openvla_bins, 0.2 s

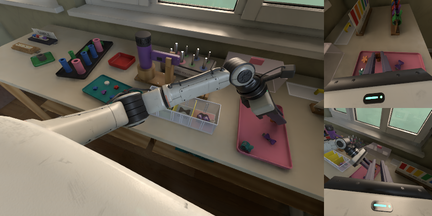R 417 -7 255, -7 -44 89, 100 -6 5, 18. L 397 33 468, 77 49 41, -17 77 -61, 20. Base. Head 25 52. Camera 424, 0 -62 -78

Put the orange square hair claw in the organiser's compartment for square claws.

128 128 128 128 128 128 36 124 111 108 128 128 128 27 128 128 128 128 128
